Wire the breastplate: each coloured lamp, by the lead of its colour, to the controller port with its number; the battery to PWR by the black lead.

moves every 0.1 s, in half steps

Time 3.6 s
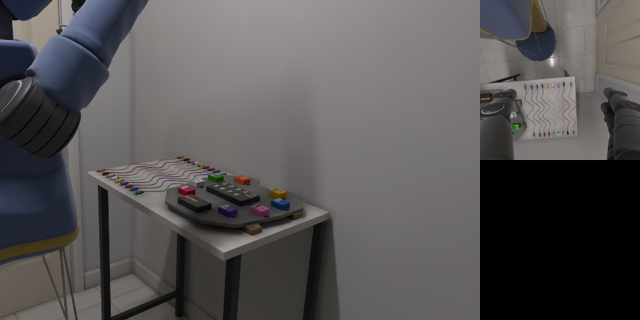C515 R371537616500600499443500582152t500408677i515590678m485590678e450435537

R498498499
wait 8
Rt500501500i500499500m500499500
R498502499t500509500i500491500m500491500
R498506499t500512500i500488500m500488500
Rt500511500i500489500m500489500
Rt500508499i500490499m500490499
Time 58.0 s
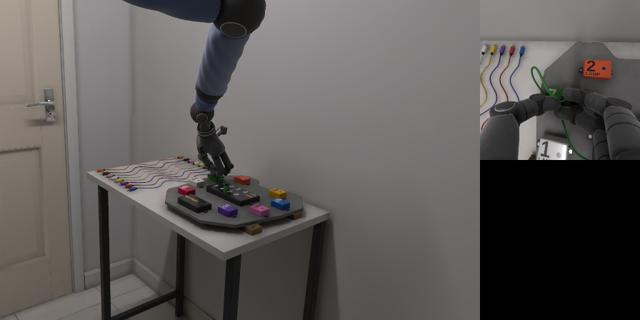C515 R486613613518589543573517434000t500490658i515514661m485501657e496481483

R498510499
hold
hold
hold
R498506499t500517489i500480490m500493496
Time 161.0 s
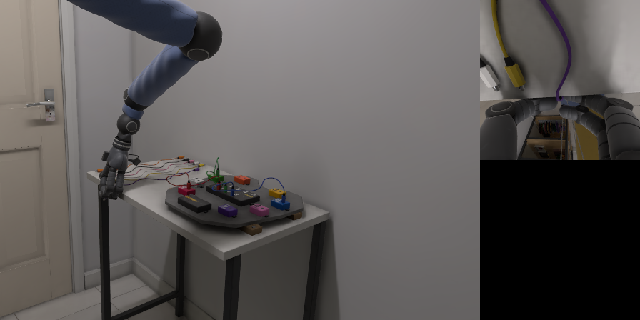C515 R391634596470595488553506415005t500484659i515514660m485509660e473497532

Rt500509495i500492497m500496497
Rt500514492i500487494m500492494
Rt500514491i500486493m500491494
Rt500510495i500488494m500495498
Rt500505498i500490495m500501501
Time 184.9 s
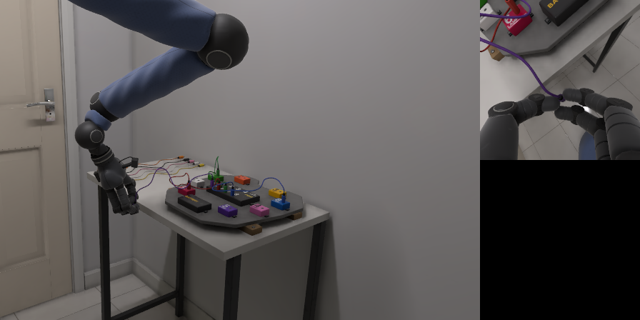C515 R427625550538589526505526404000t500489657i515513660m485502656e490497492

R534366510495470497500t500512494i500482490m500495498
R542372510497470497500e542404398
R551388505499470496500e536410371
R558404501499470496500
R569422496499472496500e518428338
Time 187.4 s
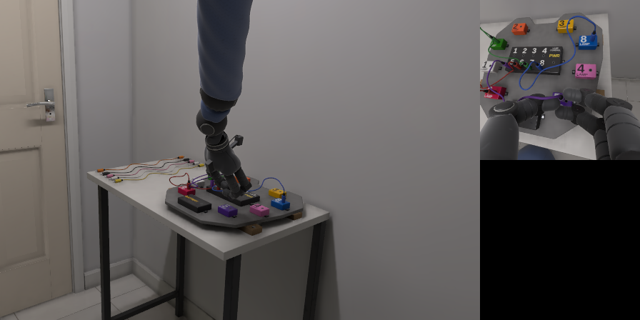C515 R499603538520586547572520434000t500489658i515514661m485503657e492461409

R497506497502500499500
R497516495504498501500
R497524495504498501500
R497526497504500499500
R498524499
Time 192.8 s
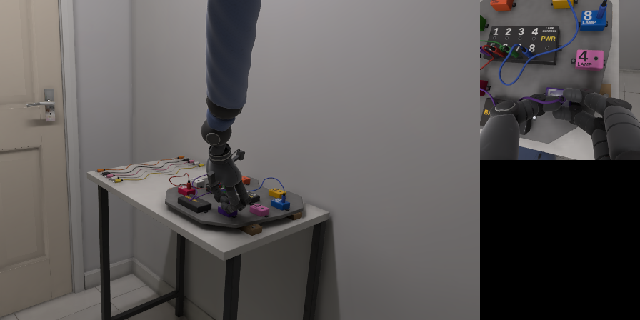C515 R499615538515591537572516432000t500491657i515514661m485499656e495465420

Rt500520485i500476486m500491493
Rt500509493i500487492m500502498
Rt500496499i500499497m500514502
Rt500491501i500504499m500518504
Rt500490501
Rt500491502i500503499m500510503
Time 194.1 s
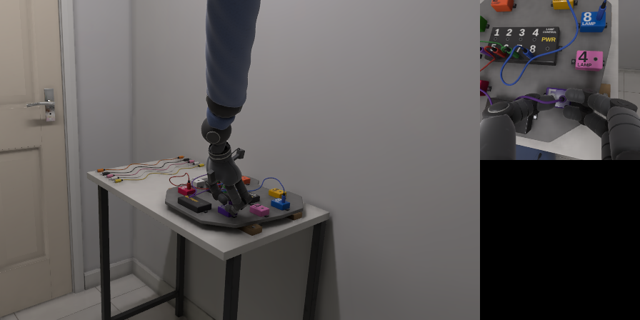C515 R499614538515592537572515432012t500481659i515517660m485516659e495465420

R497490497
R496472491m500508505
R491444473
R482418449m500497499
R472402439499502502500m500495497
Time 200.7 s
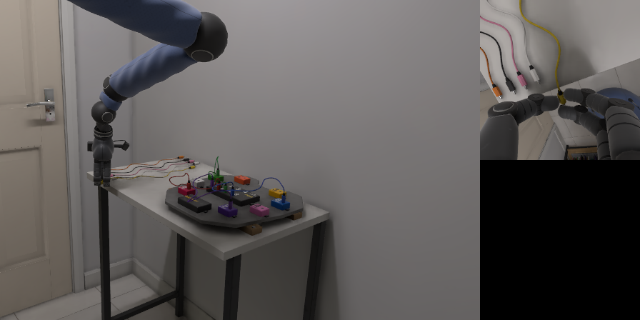C515 R386625605491596526525528407001t500487659i515515660m485508659e476498526

R483538482530500465500t500503498i500494497m500499500
R489536488522500474500t500504498
R492528492514500482500i500493496m500498499
R497514497i500494497
Rt500503498m500499500
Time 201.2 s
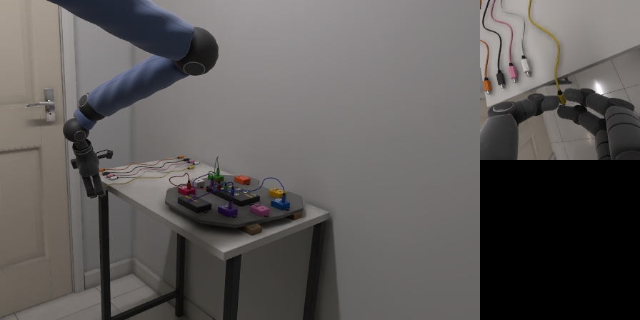C515 R384633603510590542531537413001t500487659i515515660m485507658e471506528

Rt500502499i500495498m500502501
Rm500502501
Rt500501499i500497498m500501500
Rt500501500i500499500m500499500
Rt500499500i500501500m500499500
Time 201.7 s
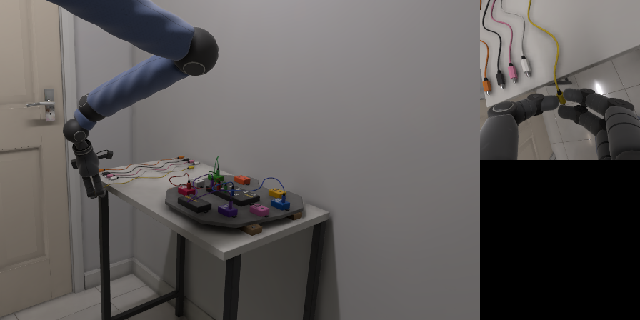C515 R384633603510590542532537413001t500487659i515514660m485507659e471506528

Rt500498499i500503500m500501499
Rt500496500i500504500m500503500
Rt500495500i500504500m500509501
Rt500496500i500501500m500509501
Rm500507501
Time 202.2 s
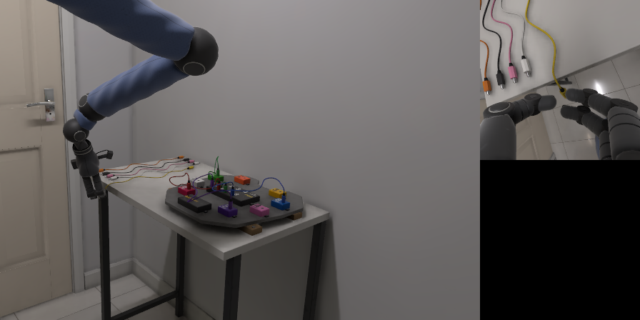C515 R384633603510590542532537413011t500482659i515518660m485514659e471506528

hold
hold
hold
hold
R497498497491494504500
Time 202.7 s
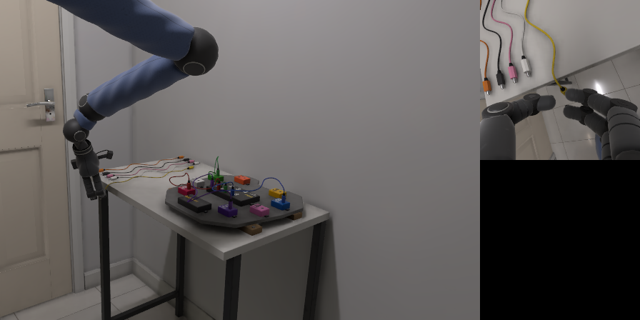C515 R384633603510590542532537413013t500481659i515517660m485517659e471506528

R498496494482486511500
R502494491470478518500
R503494487461470525500
R503492489458468530500
R504492491461468531500
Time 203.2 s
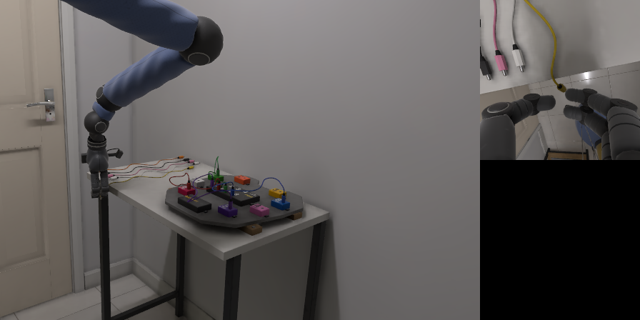C515 R384633600488598517545521413013t500481659i515517660m485517659e474499529

R502494493470476527500
R501496496480484518500
R499498496488492509500
R498496499495496503500
hold
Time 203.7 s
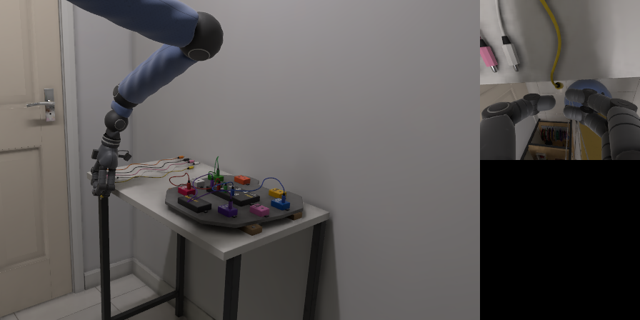C515 R384632598473596499553514417013t500481659i515517660m485517659e474497531

hold
hold
R502504506497500497500
R503508510495498495500
R502510514495498495500
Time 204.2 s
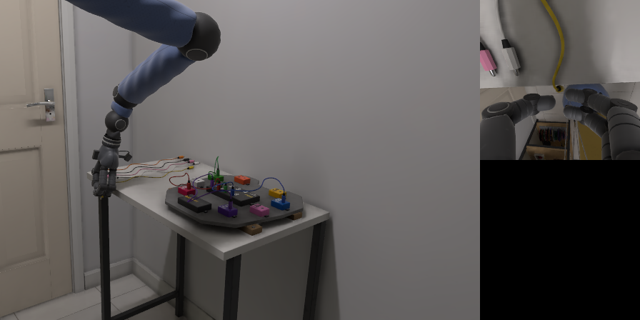C515 R385634600475597496555511417013t500481659i515517660m485517659e472497533

R504510514497498495500
R503508510e487496520
R502506506499500498500e491498513
hold
hold
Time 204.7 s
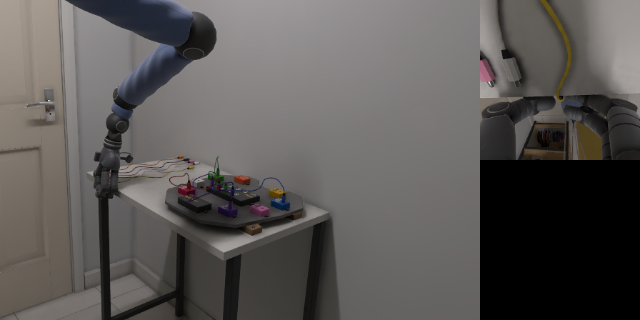C515 R386636602477597494555509417013t500481659i515517660m485517659e469496537

hold
Rt500506500i500495500m500496501
hold
Rt500506500i500495500m500495500
Rt500499500i500499500m500495500
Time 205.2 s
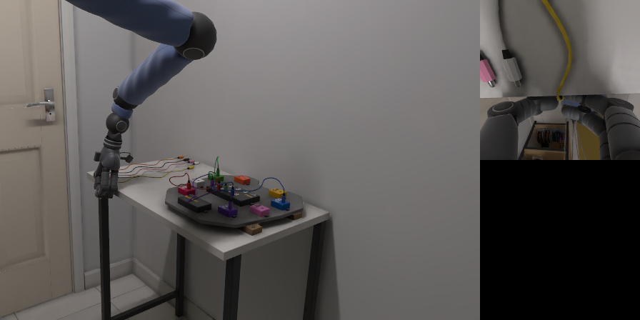C515 R386636602477597495555509417004t500486659i515514661m485513660e469496537

Rm500495500
Ri500500499m500495500
Rt500504498i500497499m500499499
Rt500510495i500492496m500496496
Rt500514492i500488494m500492494
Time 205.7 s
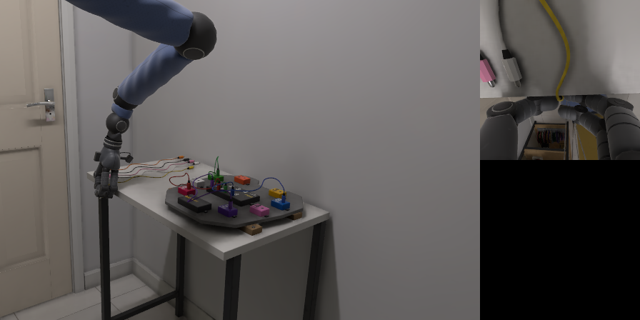C515 R386636602477597495555509417001t500487658i515514660m485507658e469496537

Rt500514491i500487493m500491494
Rt500511493i500487494m500495498
Rt500507496i500489495m500501502
Rt500506497i500490496m500503503
Rm500503502
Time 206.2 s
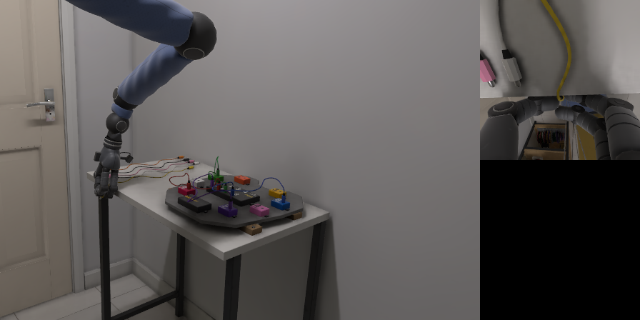C515 R386636602477597495555509417000t500487659i515514661m485503657e469496537

hold
R498486499
R498466499
R495434497
R493402496
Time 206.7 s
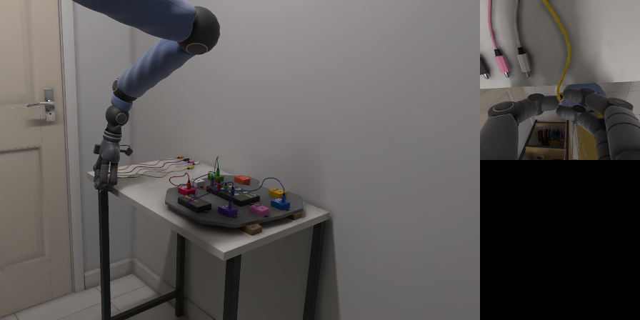C515 R386629601477597495555509417000t500487659i515514661m485505658e471493536

R491378496t500507496i500490495m500499500
R491366496t500508495i500489494m500498499
R493364496496504501500t500510494i500488493m500497498e523422494
R493364498494514502500t500511492i500486492m500496497
R493366496492526500500t500512491i500485491m500496497
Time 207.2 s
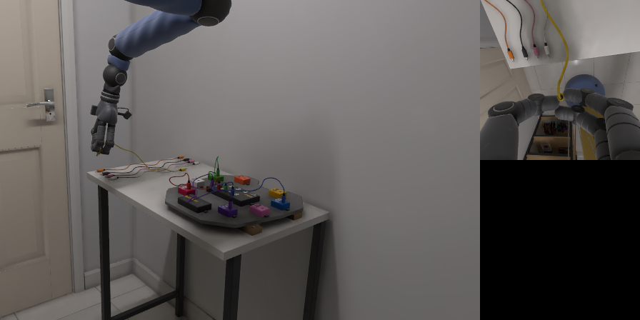C515 R384593600476597496549508413000t500488659i515514661m485502656e478475534

R489368490487534499500t500514491i500484491m500496498
R485370483485542500500
R482374478484546500500t500515491i500482490m500496498e511440493
R478378471483548498500m500495498
R473380468483550498500
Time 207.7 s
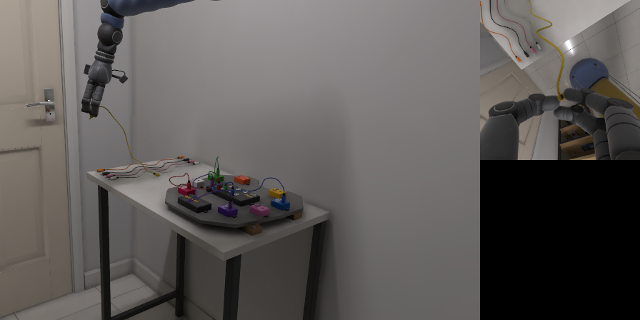C515 R381561595475597494512497401000t500488659i515515661m485501656e481459531

R472382464481554499500
R473386461481554499500e509448485
R476390457481556499500t500515490i500480489e511448479
R480392449481556499500e511452472
R497412435479558497500e523446453
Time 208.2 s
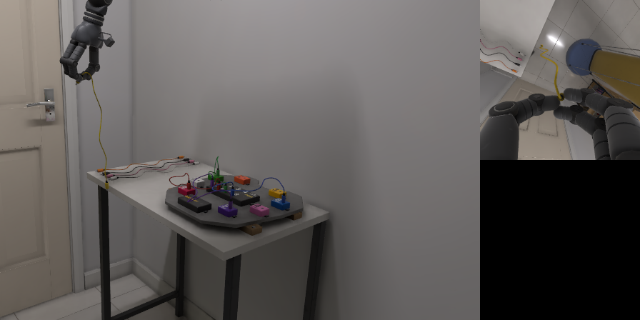C515 R376533584473596492464483408000t500488659i515515661m485500656e484446526

R520440420477560498500e530418424
R543482412477560498500e536418400
R559518418479560497500e538454393
R566548427479560497500e539508397
R568564437477560498500e537542404
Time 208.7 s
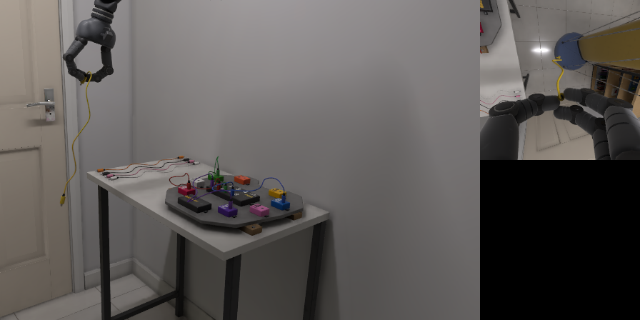C515 R390535563471595490422470445000t500488659i515515661m485500656e492433503

R570570442476560496500e535552406
R570570442478560493500e531550405
R567570441480560493500e523548405
R567570441478560493500e521542406
R573570446477558492500
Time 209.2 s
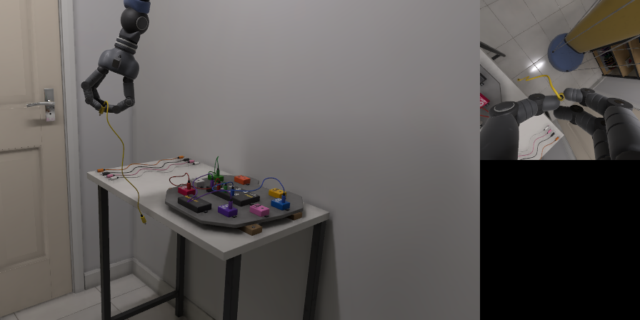C515 R409554548468594487405468500000t500488659i515515661m485500656e499445479

R580568452477558492500
R588564465479558491500
R595562477479558491500
R600556494477558492500e504516460
R603546514477556492500
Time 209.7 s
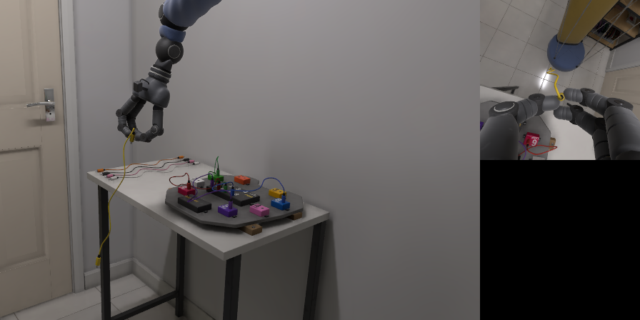C515 R433571542466593484418479554000t500488659i515515661m485500656e501453462

R603536531479554491500
R603530545479554489500
R603522554479554489500
R601518560479552489500e497502550
R599516563481548491500e495502561
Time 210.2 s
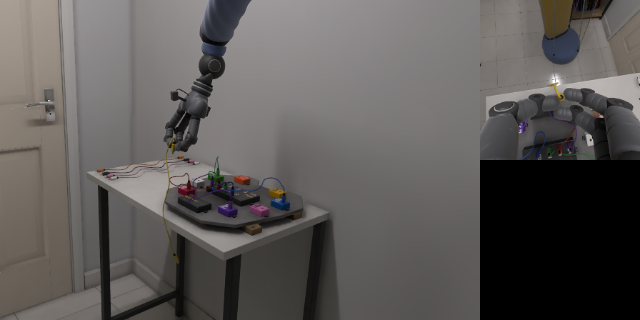C515 R461579555465592482453499588000t500488659i515515661m485500656e501455468

R602516564481546491500e493490576
R601518562483546490500e490484581
R603526562483544490500e488500588
R600534559483540490500
R594550552485534491500
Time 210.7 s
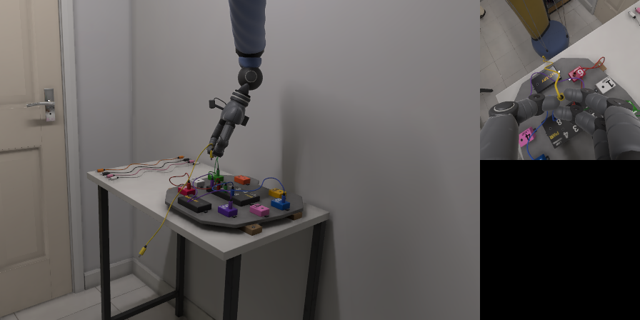C515 R488586570463591481490517598000t500488659i515515661m485500656e498455489

R579560541490524492500
R555574529
R532568519501502496500
R515550510
R503526505
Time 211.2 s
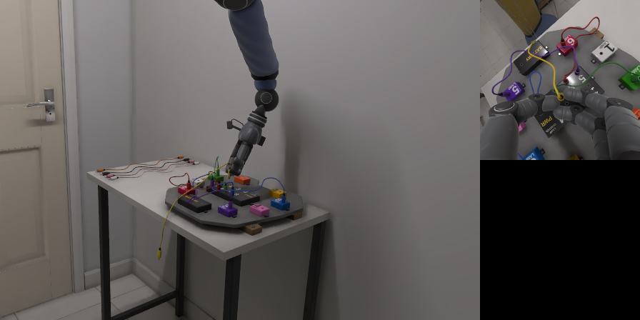C515 R500603576463591481499520598000t500488659i515515661m485500656e493466504

R499510502t500513492
Rt500510495i500483491m500499500
Rt500507497i500486493m500502501
R496496499
Rm500501500
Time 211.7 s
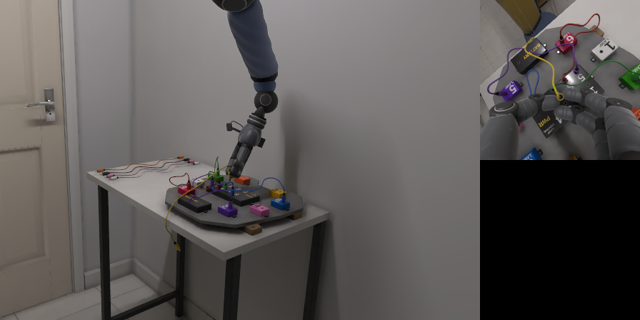C515 R500604576464591481499520598000t500488660i515514662m485502657e493467505

hold
hold
hold
hold
R495496497
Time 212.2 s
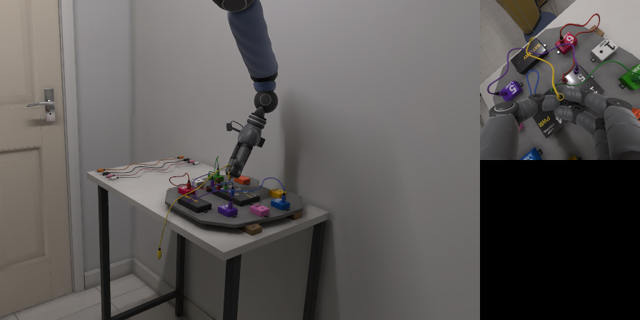C515 R500604576464591481498520598000t500488660i515514662m485502657e493467504

hold
hold
hold
hold
hold
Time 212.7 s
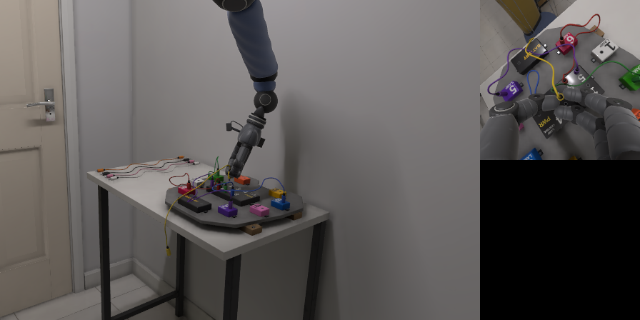C515 R500604576464591481498520598000t500488660i515514662m485502657e493467504

hold
hold
hold
hold
hold
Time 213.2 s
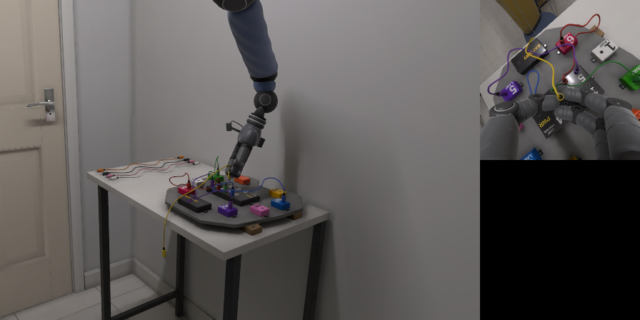C515 R500604576464591481498520598000t500488660i515514662m485502657e493467504

hold
hold
hold
hold
hold
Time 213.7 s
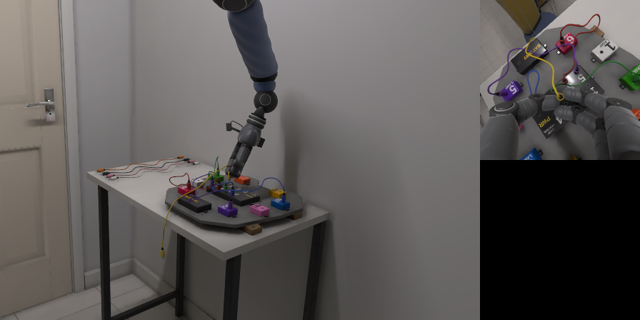C515 R500604576464591481498520598000t500488660i515514662m485502657e493467504

hold
hold
hold
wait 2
R502498499502494499500
R509502502506486500500e492500525
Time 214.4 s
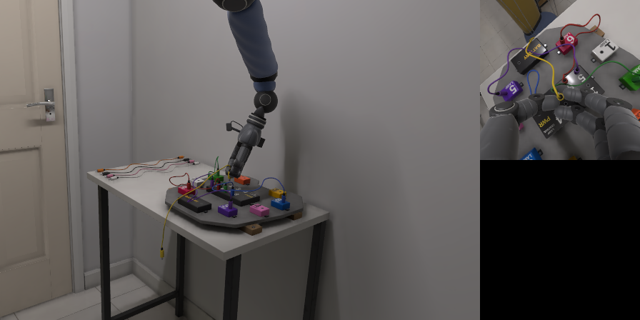C515 R500604576464591481497519598000t500488660i515514662m485502657e493467504

R513506503509480502500
R513508503509478502500
R511514503507482502500
R509518504504490501500
R504522501504496499500
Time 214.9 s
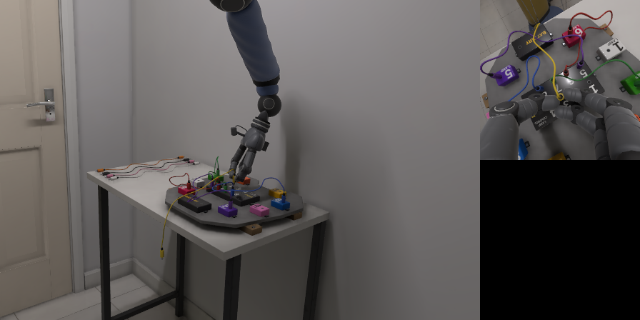C515 R504608577465592481482513597000t500488660i515514662m485502657e491467509

R499520498501498498500
R497514497
R496508499
R498506499
R498506499
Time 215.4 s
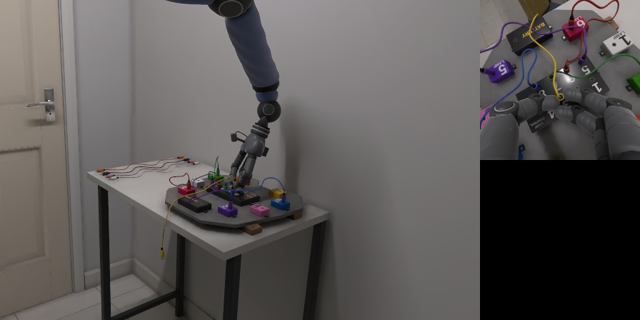C515 R504612577466592481481512597000t500488660i515514662m485502657e491470510

R498508499t500508496i500486492m500499500
R498510499t500509495i500485491m500498499
Rt500511494i500484491m500497498
Rt500512493i500483490m500496497
Rt500514492i500482490m500495497
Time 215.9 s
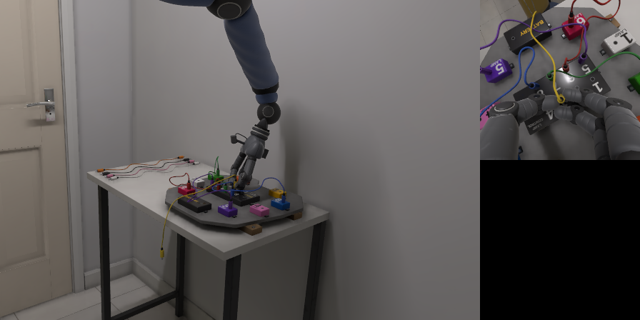C515 R504614577466592482481512597000t500488660i515513661m485501657e490471511

Rt500515491i500481489m500494497
hold
R498498499
R498498499500500500500t500511493i500485492m500497497
Rt500504498i500495498m500499499
Rt500499500i500501500m500501500
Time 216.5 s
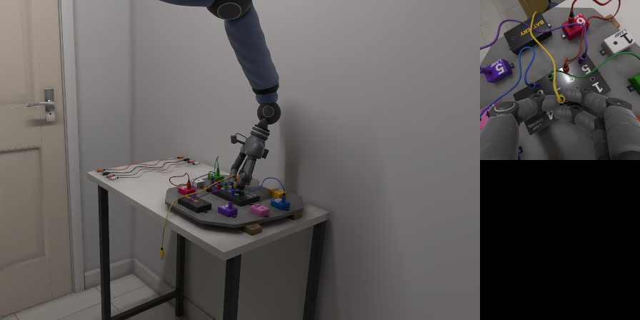C515 R504614577465592482481512597000t500488660i515513661m485500657e490471511

Rt500498500i500502500m500502500
R498498499t500496500i500503500m500504500
Rt500496500i500504500m500505500
Rt500493499i500507499m500513502
Rt500496499i500503499m500512502
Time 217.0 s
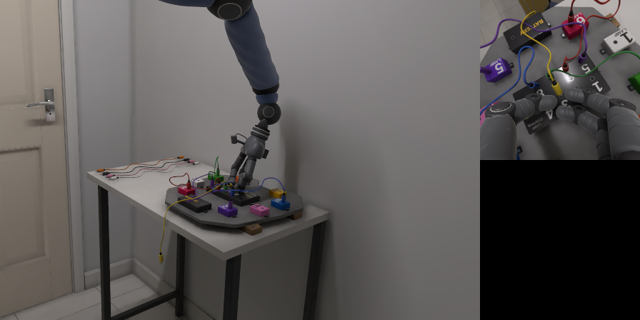C515 R504614578465592481481512597007t500483660i515518661m485506657e490471511

Rt500498499i500499499m500510502
Rm500506502
Rt500501500m500504502
Rm500504502
Rm500504502
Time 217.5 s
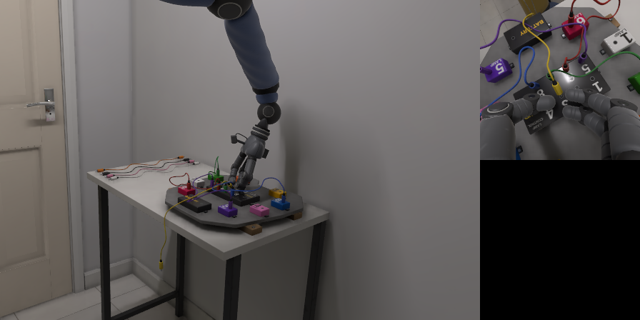C515 R504614577466592482481512597013t500481659i515518660m485515659e490471511

hold
Rm500504503
Rm500504503
hold
Rm500505503
R495498497498506499500
R493498496495512497500
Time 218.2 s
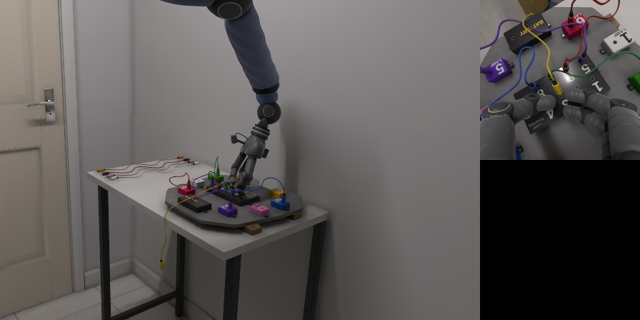C515 R504613577466592482481512597013t500481659i515517660m485517660e490471510

R492498494495516495500
R490500494495518495500
R492500494495518495500
R492500494495516497500m500502502
Rm500501502
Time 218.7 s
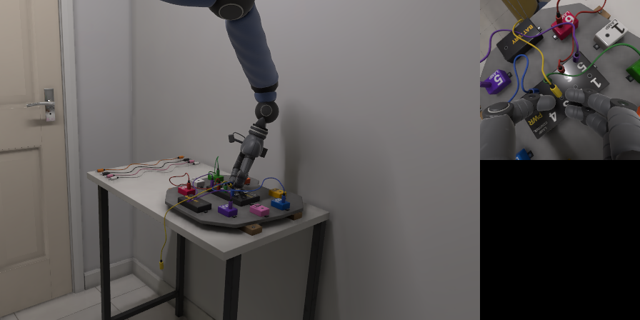C515 R503613577467593483498517599015t500481659i515517660m485520661e492471507

hold
R495500495498500501500m500500502
Rt500505500i500495500m500495500
Rm500494499
Ri500495500m500494499
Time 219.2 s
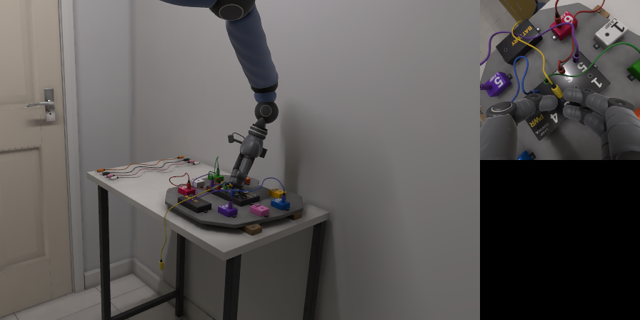C515 R503613577467593483499518598006t500485659i515514660m485515660e492472506

Rt500504500i500495500m500495500
R498498499i500495500m500495500
Rt500504500i500495500m500496501
Rt500501499i500501500m500495500
Rt500502498i500498499m500498499
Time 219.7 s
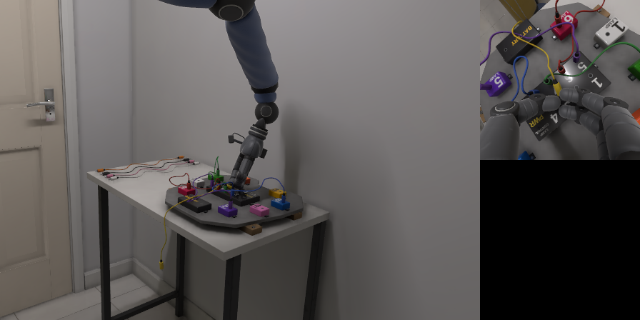C515 R503614577467593483499518598000t500489659i515509660m485508660e491472507

Rt500503498i500497499m500498499
Rt500504498i500496498m500498498
Ri500496499
Rt500503499i500497499m500498499
Rt500503499i500497499m500498499
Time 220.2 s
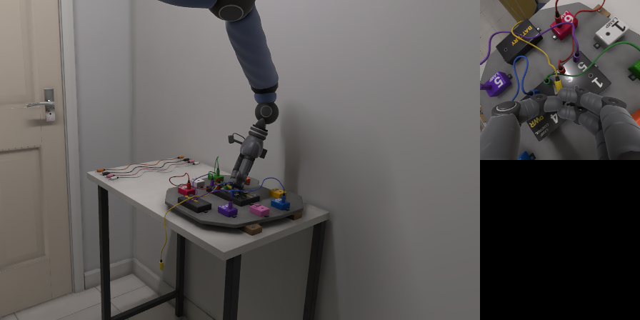C515 R503614577467593483499518598000t500492657i515506659m485507658e491472507

Rt500503498m500497499
Ri500497499
Rt500499501i500500501m500500501
Rm500501501
hold
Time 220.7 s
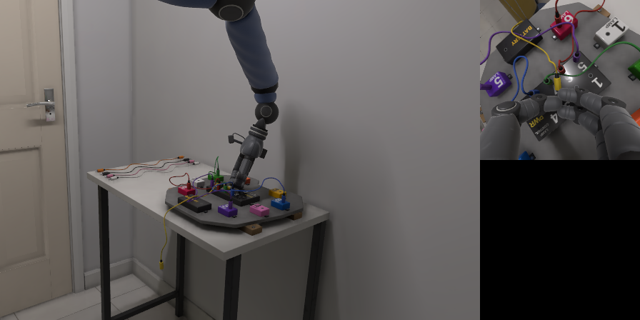C515 R503614577467593483499518598000t500492658i515506660m485507659e491472507

hold
R497484497t500499500i500501499m500501500
R497464497t500495501i500505500m500505501
R500432500t500491501i500510500m500509501e506466498
R503402503t500491501i500510501m500509501e508450498
R490392494504488499500t500494500e511440472
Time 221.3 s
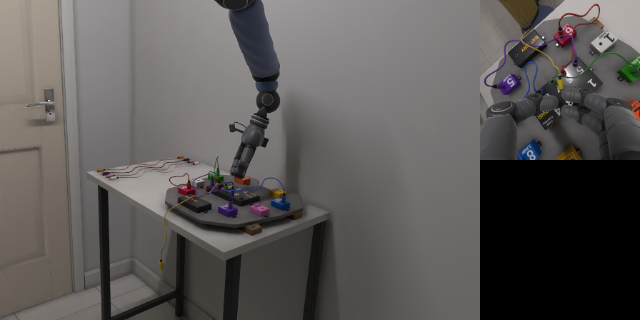C515 R504604577467593483499518598004t500486659i515512660m485513660e494464503

R463404477512470497500m500503500e522444441
R435432459519452495500e526450417
R421460452523442494500
R415486450523434494500
R417498453521432492500
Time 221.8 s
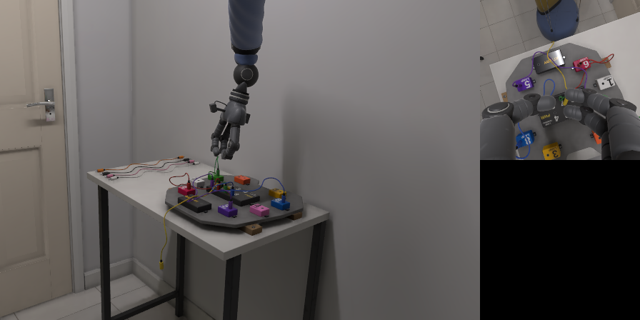C515 R490587568479597488458503591013t500482658i515517660m485517660e499452481

R420506455520430491500
R420510455518428489500e507492455
R422510456515426488500
R425510458513428486500e504512468
R427512457511428487500e504528468
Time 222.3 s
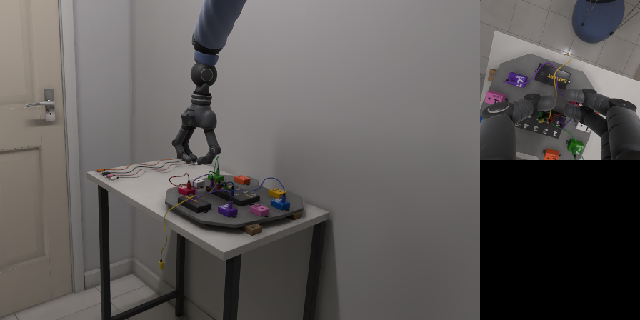C515 R471590557496600495412499547013t500482658i515517660m485517660e501451470

R426512455509426485500
R426514455506426482500
R425516458505426480500
R427522457501426479500e500514523
R431530456498426478500e495520536
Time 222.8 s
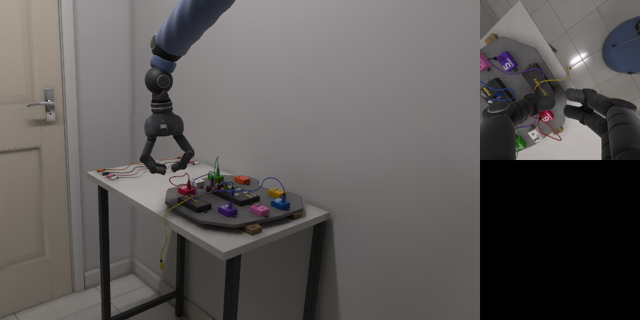C515 R454594547512599502401512488013t500482658i515517660m485517660e501455471

R436542461496426476500e493528553
R443556465492428477500e488542565
R455566470490430476500e486550572
R469580477489430474500e480560573
R479588483487432473500
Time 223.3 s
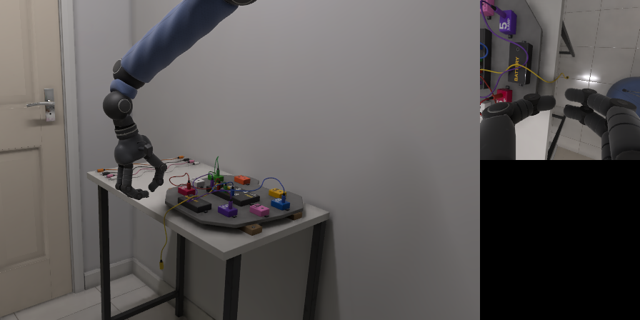C515 R441608538529595510434527430013t500482658i515517660m485517660e497466490

R489592490484434471500
R494596493482438472500
R496602493483442474500e460574568
R497610495486456479500e462570560
R497616497493474487500e465568540
